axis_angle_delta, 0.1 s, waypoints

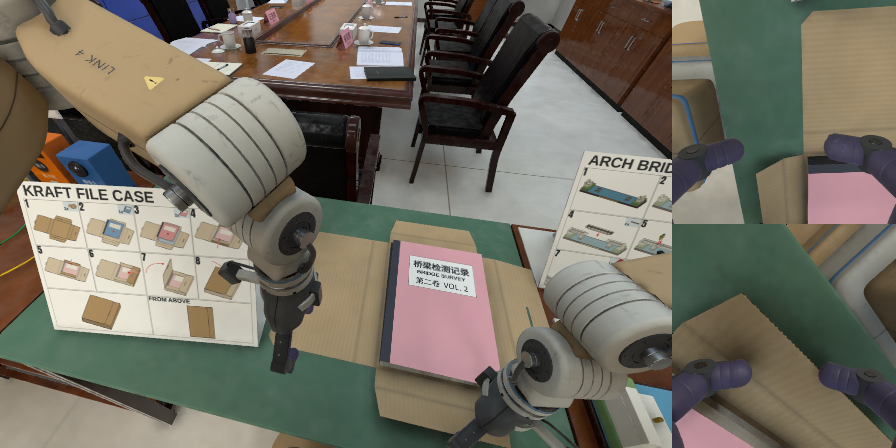R 224 -170 26, -11 9 -99, -71 69 14, 42, tips 0 -29 130, 0 30 132. L 258 105 159, -1 -2 -100, 100 -1 0, 52, tips 0 34 133, 0 -34 133. Base. Head 13 46. Camera 100 17 566, 68 15 -72, 22 -98 0

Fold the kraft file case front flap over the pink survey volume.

right position: 2.2 0.2 2.5; rotation: 0.71 0.71 -0.02 15.8; gripper: 2.7; thumb: 0.0 0.0 0.0; index: 0.0 -0.4 -0.1
left position: 0.0 0.0 0.0; rotation: -1.00 -0.03 -0.01 0.8; gripper: 5.2; thumb: 0.0 0.0 0.0; index: 0.0 0.0 0.0
base: 0.0 -0.1 0.0
head: -1.0 -0.4
